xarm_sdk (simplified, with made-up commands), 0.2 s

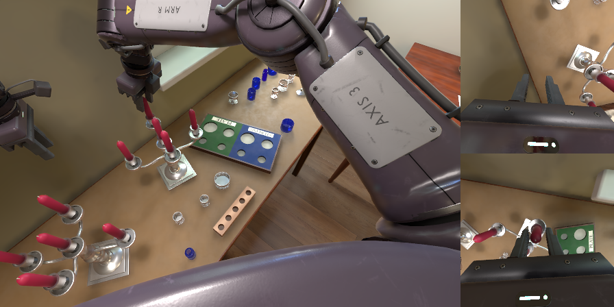R 629 112 1073, 16 20 -97, 79 -62 0, 30. L 523 350 1070, -1 0 -100, -97 -25 1, 30. Base. Camera 126 -14 1503, 54 -13 -83, -23 -97 0
right.set_servo_cartesian([628.8, 112.4, 1073.4, 179.8, -14.8, 51.8])
right.set_gripper_position(233)
left.set_servo_cartesian([523.3, 349.7, 1070.4, 179.7, -0.1, -75.7])
left.set_gripper_position(233)
base.move(0.0, 0.0, 0.0)

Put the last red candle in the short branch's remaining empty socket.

right.set_servo_cartesian([628.2, 113.1, 1077.0, 179.9, -14.8, 51.8])
left.set_servo_cartesian([523.3, 350.1, 1070.0, 179.6, -0.1, -75.6])
